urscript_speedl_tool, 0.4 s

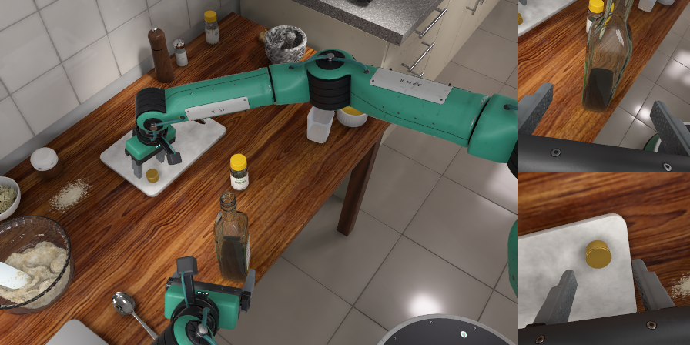R -274 871 682, -24 97 6, -64 -11 -76, 60. L -76 739 340, 15 58 80, 98 -1 -18, 105. Camera 939, -1 80 60, 100 1 0

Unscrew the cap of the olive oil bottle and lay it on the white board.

speedl(in_tool([-0.009, 0.004, -0.177, -0.25, -0.60, 0.00]), a=5) # right
rq_move(115) # right
speedl(in_tool([0.001, 0.001, -0.001, 0.00, 0.00, 0.00]), a=5) # left
rq_move(11) # left
